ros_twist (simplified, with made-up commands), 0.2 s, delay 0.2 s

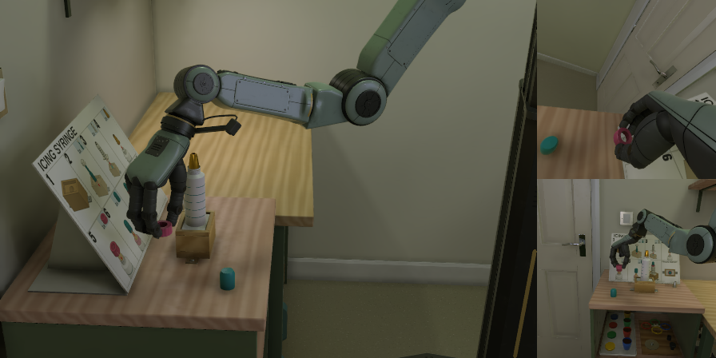R 575 469 118, 1 0 -100, 38 93 0, 27, tips 20 33 148, 31 80 149, 8 79 150, -14 51 68. Camera 100 1519 703, 23 -89 -40, -97 -26 1

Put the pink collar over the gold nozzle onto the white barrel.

twist: {linear: {x: -0.014, y: -0.102, z: 0.163}, angular: {x: 0.01, y: 0.00, z: 0.67}}
gripper: {position: 0.012}
thumb: {thumb_x: 0.000, thumb_y: 0.000, thumb_z: 0.000}
index: {index_x: 0.000, index_y: 0.000, index_z: 0.000}
middle: {middle_x: 0.000, middle_y: 0.000, middle_z: 0.000}
ring: {ring_x: 0.000, ring_y: 0.000, ring_z: 0.000}
